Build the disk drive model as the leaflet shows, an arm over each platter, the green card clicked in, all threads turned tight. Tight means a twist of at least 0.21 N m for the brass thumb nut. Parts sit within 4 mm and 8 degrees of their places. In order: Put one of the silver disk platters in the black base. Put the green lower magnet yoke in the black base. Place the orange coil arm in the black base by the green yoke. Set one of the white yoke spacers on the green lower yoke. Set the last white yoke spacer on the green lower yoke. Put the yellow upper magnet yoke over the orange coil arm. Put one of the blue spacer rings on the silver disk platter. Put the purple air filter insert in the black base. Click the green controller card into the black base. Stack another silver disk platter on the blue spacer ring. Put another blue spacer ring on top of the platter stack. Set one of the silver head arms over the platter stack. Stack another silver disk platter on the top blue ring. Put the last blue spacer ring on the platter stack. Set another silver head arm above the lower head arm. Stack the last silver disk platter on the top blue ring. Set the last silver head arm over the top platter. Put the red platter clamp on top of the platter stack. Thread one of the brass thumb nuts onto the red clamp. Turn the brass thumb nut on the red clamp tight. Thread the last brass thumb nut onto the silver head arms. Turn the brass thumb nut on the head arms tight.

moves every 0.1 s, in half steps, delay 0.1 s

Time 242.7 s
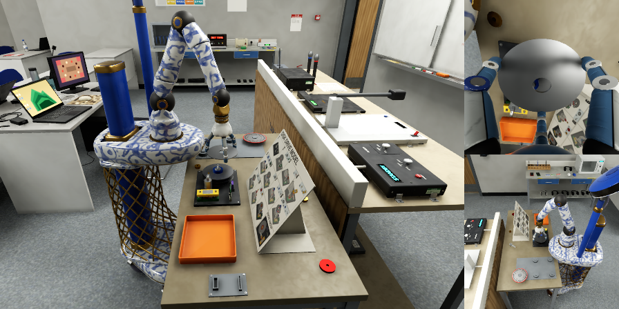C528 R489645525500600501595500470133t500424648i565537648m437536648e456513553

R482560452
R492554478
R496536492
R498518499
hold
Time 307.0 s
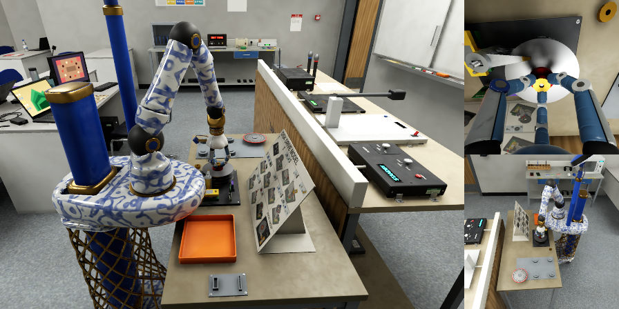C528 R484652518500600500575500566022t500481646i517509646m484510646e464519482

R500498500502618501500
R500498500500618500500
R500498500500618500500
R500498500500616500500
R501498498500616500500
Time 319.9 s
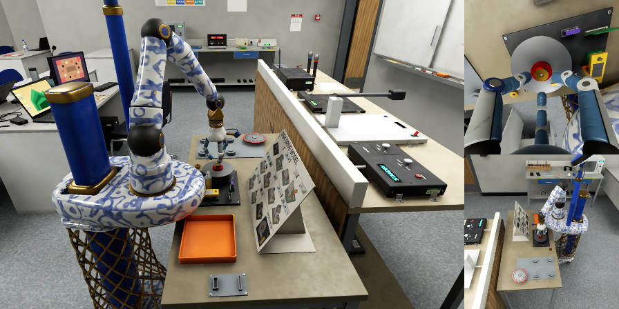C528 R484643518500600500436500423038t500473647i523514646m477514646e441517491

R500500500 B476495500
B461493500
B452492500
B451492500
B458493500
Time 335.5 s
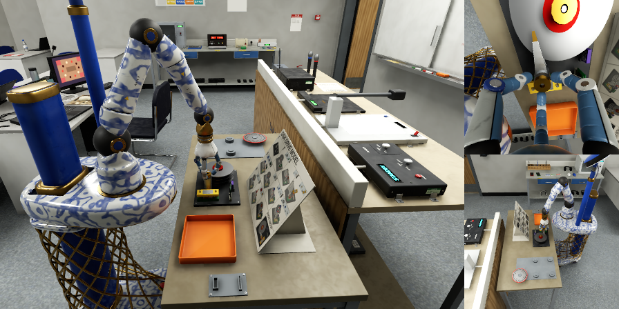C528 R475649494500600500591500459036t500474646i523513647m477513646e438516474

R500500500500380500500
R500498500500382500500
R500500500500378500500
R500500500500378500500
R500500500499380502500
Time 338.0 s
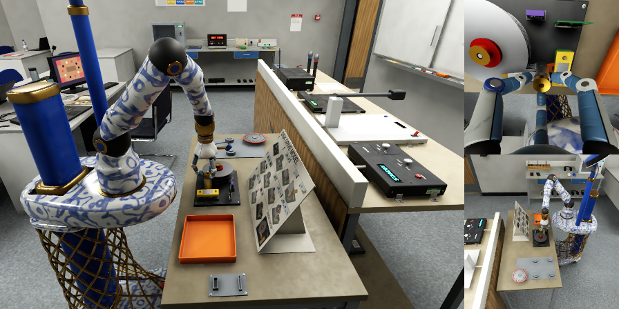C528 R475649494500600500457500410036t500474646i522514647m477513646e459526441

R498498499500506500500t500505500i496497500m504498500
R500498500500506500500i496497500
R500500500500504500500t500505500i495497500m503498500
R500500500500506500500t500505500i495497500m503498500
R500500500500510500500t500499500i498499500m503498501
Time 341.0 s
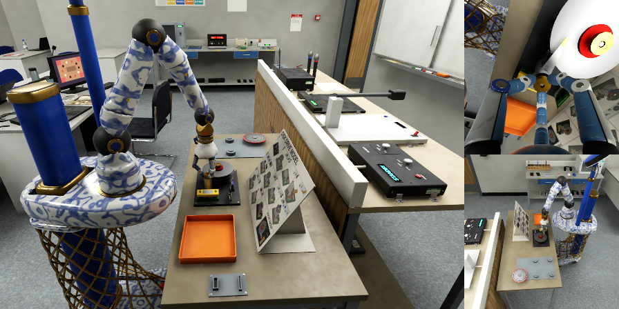C528 R475649494500600500598500481022t500481646i517510647m483510646e439516473

R500498500500618500500
R500498500500616500500
R500498500501618498500
R500498500500618500500
R500498500500616500500
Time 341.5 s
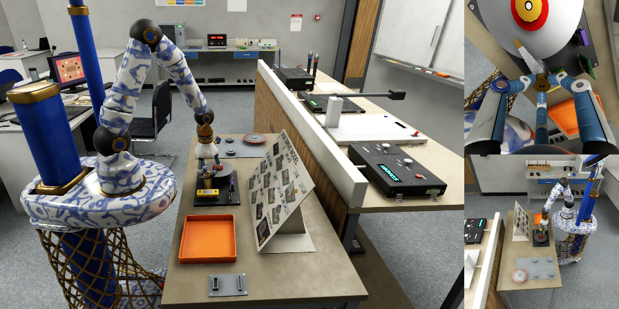C528 R475650494500600500522500402022t500481646i517509647m484510646e436517479

R498498499500618500500
R498498499500618500500
R498498499500618500500
R498498499500616500500
R498498499500618500500
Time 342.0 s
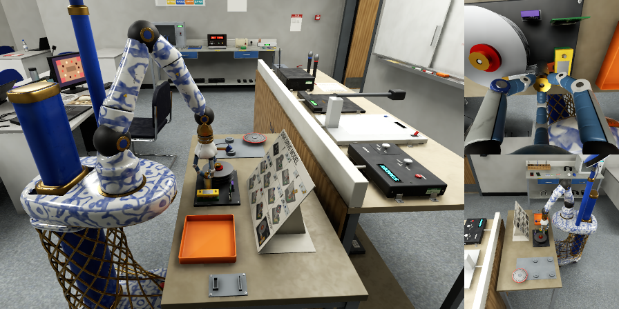C528 R475650494500600500425500434022t500481646i517509647m484509646e432518486

R498498499500610500500
R498498499500570500500
hold
hold
hold
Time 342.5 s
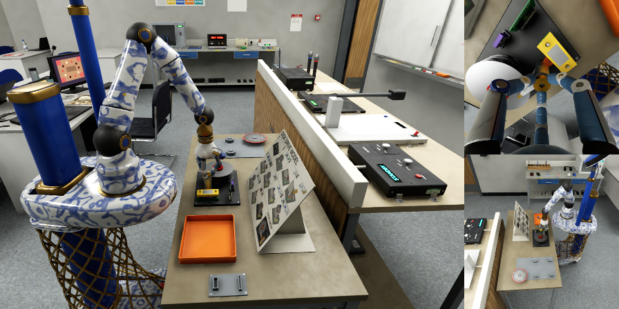C528 R475650494500600500405500470022t500481646i517509647m484509646e429520490

Rt500509496i488493494m511495495
R498498499500494500500t500501500i499500500m501500500
R498498499500490500500t500499500i501500500m499500500
R498498499500480500500t500499500i501501500m499501500
R498500499500442500500t500499499i502501499m499501499
R498500499499402502500t500498499m499502499
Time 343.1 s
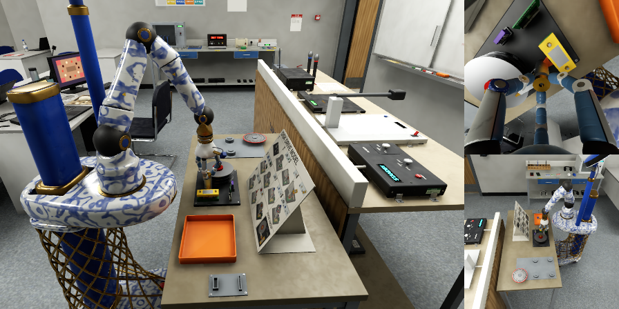C528 R475649494500600500412500452027t500478647i519511647m482510646e430519489

R501500498499382502500t500495500i505503500m496503500
R500498500500378500500t500495500i504502500
R500498500500378500500t500497500i502502500
R500498500500378500500
R503500500500378500500t500501500
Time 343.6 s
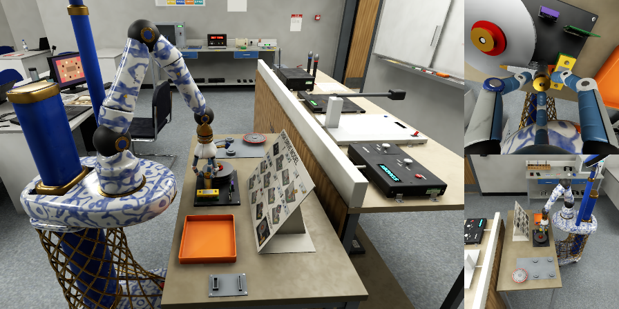C528 R475649494500600500502500400037t500473647i523513647m478513646e434517481

R500500500500380500500
R500500500500382500500
R500498500500380500500
R500498500500380500500
R500500500500378500500
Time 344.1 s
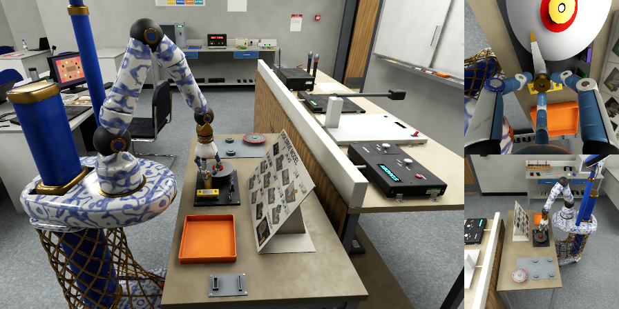C528 R475649494500600500590500456036t500474647i523513647m478513646e438516474

R500500500499380502500
R500500500499380502500
R501500498500380500500
R500500500500380500500
R500500500500380500500
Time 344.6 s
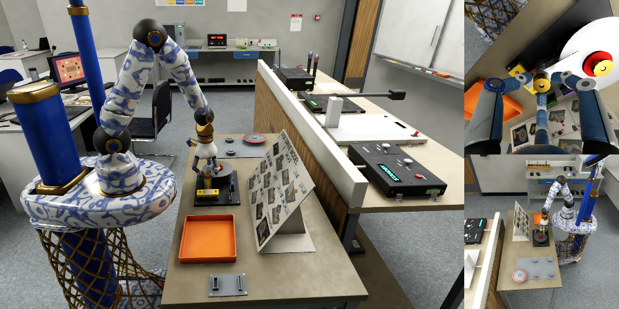C528 R475649494500600500573500568036t500474647i523513647m478513646e442517468

R500500500500380500500
R498500499500380500500
R498500499497378500500
R500500500497378500500
R502500501500380500500
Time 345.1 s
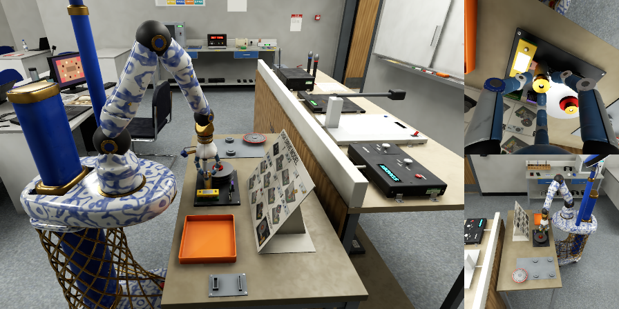C528 R475649494500600500484500599036t500474647i523513647m478513646e447518461

R500500500500378500500
R498500499500378500500
R500500500500380500500e513508474
R500500500500380500500
R498500499498378499500
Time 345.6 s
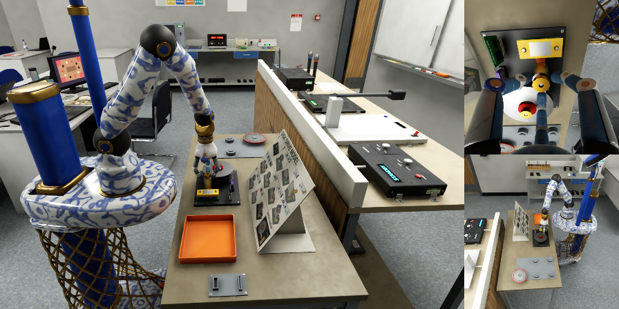C528 R475649494500600500402500520036t500474647i523513647m478513646e451520454

R498498499500380500500
R500500500500380500500
R503500500500380500500
R500500500500378500500
R498500499500388500500
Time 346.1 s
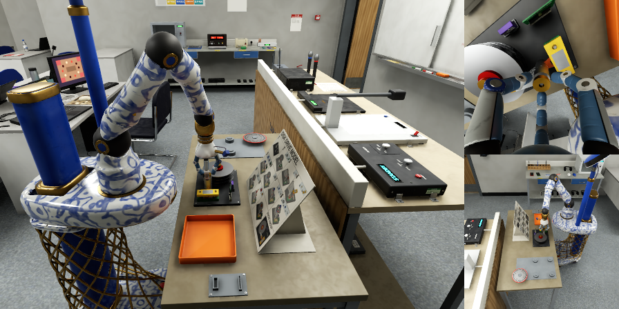C528 R475649494500600500437500422036t500474647i523513647m478513646e457525444

R498500499500426500500
R500500500500472500500
hold
hold
R500500500500504500500t500503500i498499500m501499501
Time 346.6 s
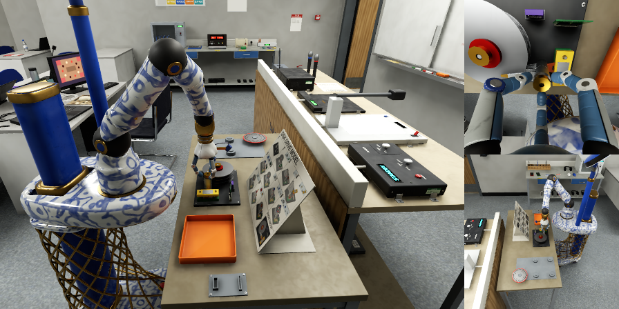C528 R475649494500600500456500410036t500474647i523513647m478513646e459527441

Rt500505500i496497500m503498500
R500500500500506500500t500505500m504498500
R500500500500506500500t500505500i496497500m504497500
R500500500500508500500t500503500i496498500m504498500
R500498500500510500500t500500499i498499500m504498500
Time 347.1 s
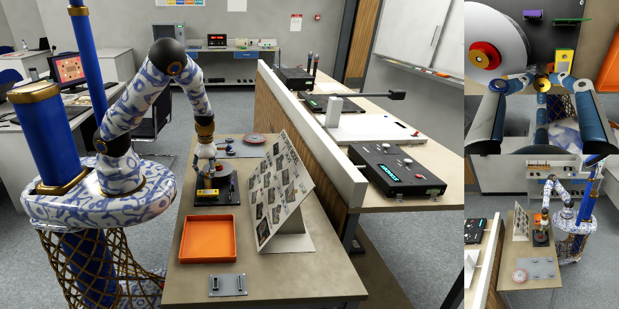C528 R475649494500600500452500412026t500479647i519511647m482510647e459526441

R498498499500514500500i500500499m504497500
R500500497500518500500t500506498i493497497m505497498
R501500498500530500500t500514495i484492492m513492493
R500500500500546500500t500516494i482490491m515491491
R500500500500574500500t500517492i482489490m517490489
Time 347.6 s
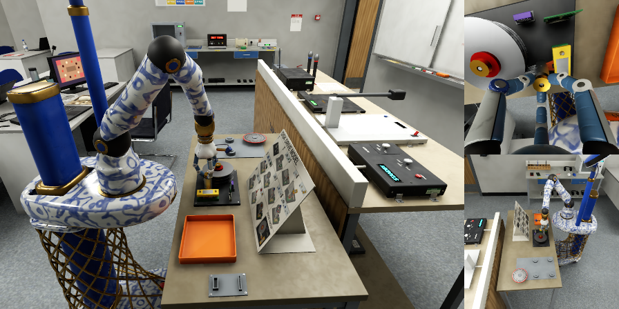C528 R475649494500600500432500426023t500480647i517510646m484509647e458525444

R498500499500602500500t500514494i484490491m515491491
R498498499500616500500t500516493i482489490m517491490
R500498497500616500500t500518492i480488489m519490489
R500498497500618500500t500520491i478487487m521489487
R498498499500618500500
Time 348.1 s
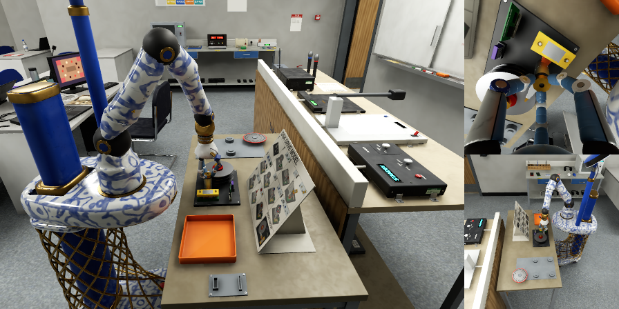C528 R475650494500600500401500516022t500480647i517510646m484509646e452520452

R498498499500618500500i479486487
R498498499502616501500t500519491
R497498498502620501500
R497498498500618500500
R496498499500616500500
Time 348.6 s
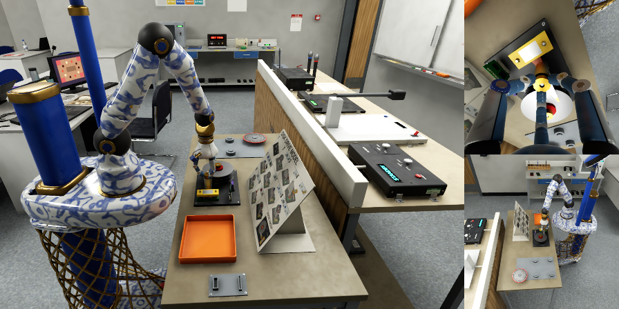C528 R476650494500600500466500594022t500481647i517510646m484509646e447518460

R497498500502618501500
R497498500502618501500
R497498500500618500500
R497498500500618500500
R497498500502618501500
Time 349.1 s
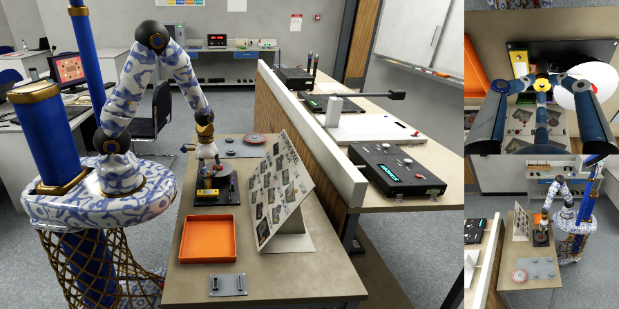C528 R475650494500600500573500568022t500481647i517510646m484509646e443517467

R499498502502618501500i479484487m522489487
R499498502500618500500
R499498502500616500500
R499498502501618498500
R499498502501618498500
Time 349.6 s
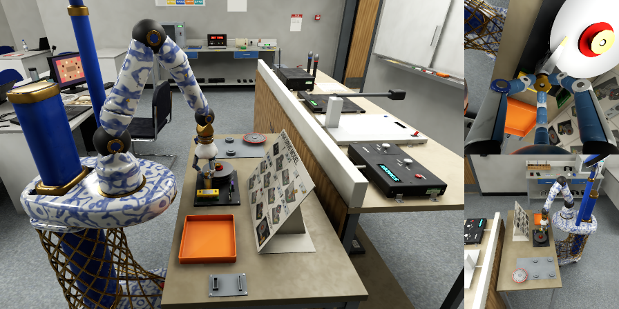C528 R475650494500600500598500480022t500481647i518510646m484509646e440517473

R499498502500618500500
R500498503500618500500
R502498501500618500500
R500498500500616500500
R500498500500618500500
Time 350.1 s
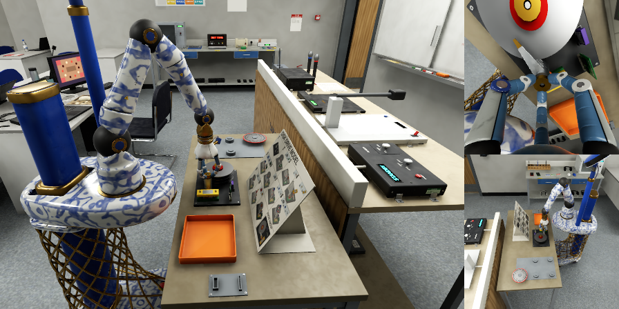C528 R475650494499600500530500404022t500481647i518510647m485510646e436517479

R500498500500616500500
R500498500500618500500
R501498498500618500500
R500498497500618500500
R500498497500616500500
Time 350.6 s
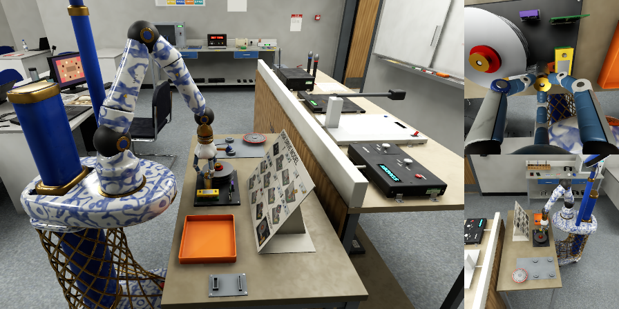C528 R475650494500600501424500435022t500481647i518509647m485509646e432519486

R500498497500610500500
R500498497499570502500
R500498497499526502500
R498498496500504500500
hold
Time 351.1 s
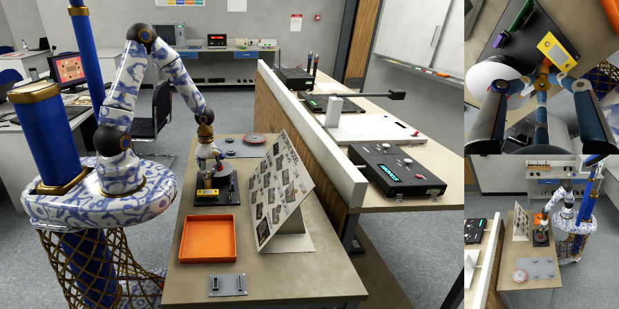C528 R475650494500600500404500473022t500481647i518509647m485509646e429520490

Rt500519490i478486486m520488487
Rt500514493i483489490m516491491
R498498496499496502500t500505498i494496497m506497497
R498498499499494502500t500499500i501500500m500501500
R498498499500490500500t500499500m499501500
